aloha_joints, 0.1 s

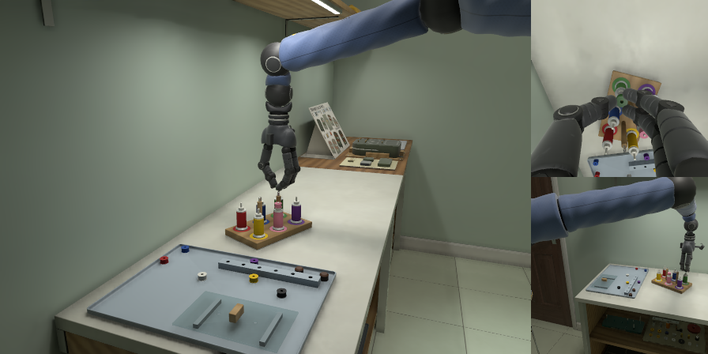R joints 111 59 -131 66 -72 18 -69, 796 -773 128, 2 -1 -100, -97 25 -2, 8, tips 0 -16 176, 15 14 178, -15 15 178. Torso joints 703. Base. Camera 408 299 450, 36 -90 -26, -93 -37 -1
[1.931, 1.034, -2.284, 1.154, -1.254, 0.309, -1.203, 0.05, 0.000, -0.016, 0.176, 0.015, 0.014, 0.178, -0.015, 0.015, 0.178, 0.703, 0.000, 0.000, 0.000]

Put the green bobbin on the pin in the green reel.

[1.925, 1.033, -2.283, 1.152, -1.249, 0.309, -1.203, 0.00, 0.000, -0.010, 0.174, 0.015, 0.011, 0.176, -0.015, 0.011, 0.176, 0.703, 0.000, 0.000, 0.000]
